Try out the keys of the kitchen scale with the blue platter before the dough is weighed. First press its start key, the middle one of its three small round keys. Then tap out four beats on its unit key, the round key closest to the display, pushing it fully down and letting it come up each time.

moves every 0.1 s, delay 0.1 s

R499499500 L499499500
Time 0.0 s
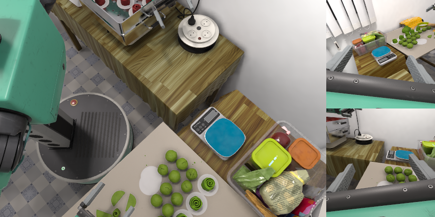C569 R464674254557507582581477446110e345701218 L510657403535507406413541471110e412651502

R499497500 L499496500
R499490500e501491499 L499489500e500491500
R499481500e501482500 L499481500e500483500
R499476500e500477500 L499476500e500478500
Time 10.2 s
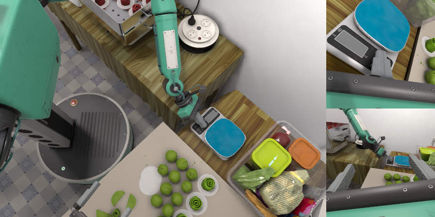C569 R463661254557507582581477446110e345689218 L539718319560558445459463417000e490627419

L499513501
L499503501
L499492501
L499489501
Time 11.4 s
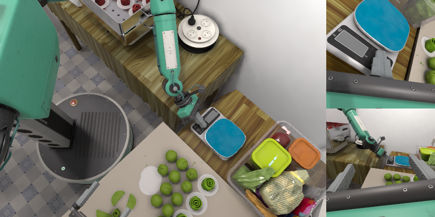C569 R463661254557507582581477446110e345689218 L539718319561557445458463417000e490629420

L499492502
L499489501
hold
L498502501e502498495
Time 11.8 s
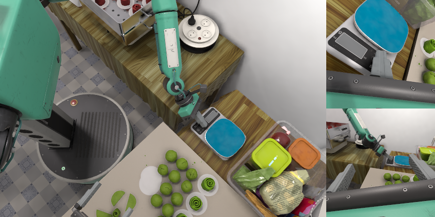C569 R464661254557507582581477446110e345689218 L539716319560559445459463416000e490625420

L499511501e501507495
Re501499500 L499516501e500514497
L499515501e500517498
L499515501
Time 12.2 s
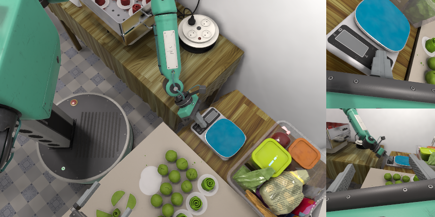C569 R463661254557507582581477446110e345689217 L539718319560558445459463417000e490626419

hold
hold
hold
L499501501
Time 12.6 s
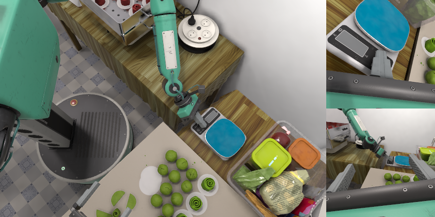C569 R463661254557507582581477446110e345689217 L539718319561557445458463417000e490628420

L499486502
L496468503
L492455506
L486455512
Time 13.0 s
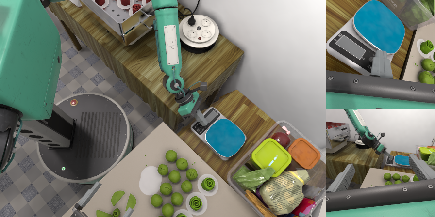C569 R464661254557507582581478446110e345689217 L538710320560559445459463416000e490621420

L482461518500500500540
L479468521500500500540
L479475520500500500540
L482483516500500500540
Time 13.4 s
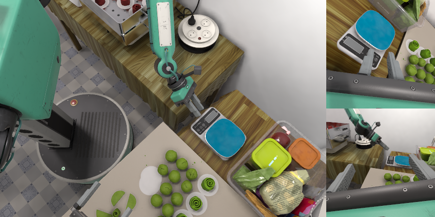C569 R463661254557507582581477446110e345689218 L530694327560559445459463416038e487605428

L487490512500500500540
L493495507500500500540
L497498503500500500524
hold
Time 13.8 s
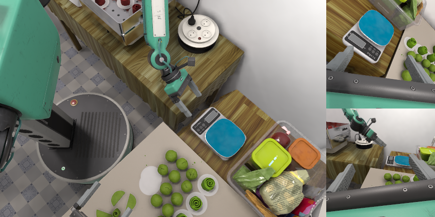C569 R464661254557507582581477446110e345689218 L526691331560559445459463416110e484601433

hold
hold
hold
hold
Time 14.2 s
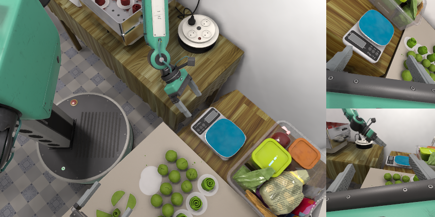C569 R464661254557507582581477446110e345689218 L526691331560559445459463416110e484600433

hold
hold
hold
hold
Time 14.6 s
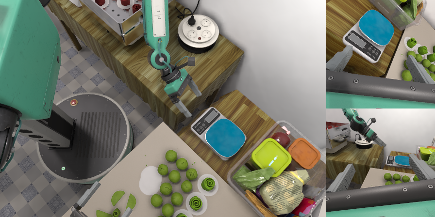C569 R464661254557507582581477446110e345689218 L526691331560559445459463416110e484600433

done
